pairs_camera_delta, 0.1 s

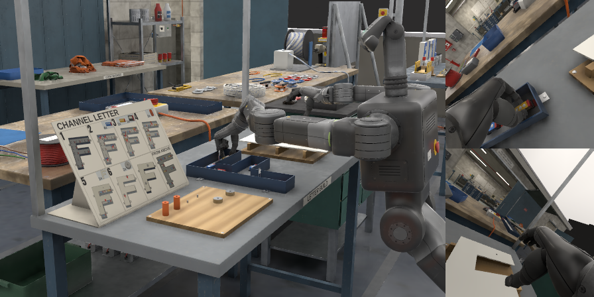R 287 -154 2190, -43 62 66, -50 -77 39, 86, tips 15 -4 124, 21 98 125, 4 97 125, -12 98 122, -28 98 106. L 15 28 2070, -1 96 27, 88 13 -45, 3, tips 15 -34 124, 16 -60 125, 7 -45 63, -10 -43 56, -22 -42 50. Base. Camera 566, 1 -97 -25

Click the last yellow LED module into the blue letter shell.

R: position x=+0 y=+0 z=+0 grip=+1 thumb thumb_x=+0 thumb_y=+0 thumb_z=+0 index index_x=+0 index_y=+0 index_z=+0 middle middle_x=+0 middle_y=+0 middle_z=+0 ring ring_x=+0 ring_y=+0 ring_z=+0 little little_x=+0 little_y=+0 little_z=+0 | L: position x=-1 y=+1 z=+1 rotation rx=-0.1 ry=+0.0 rz=+0.0 grip=-3 thumb thumb_x=+2 thumb_y=-14 thumb_z=-4 index index_x=+2 index_y=+13 index_z=-5 middle middle_x=+0 middle_y=+0 middle_z=+0 ring ring_x=+0 ring_y=+0 ring_z=+0 little little_x=+0 little_y=+0 little_z=+0
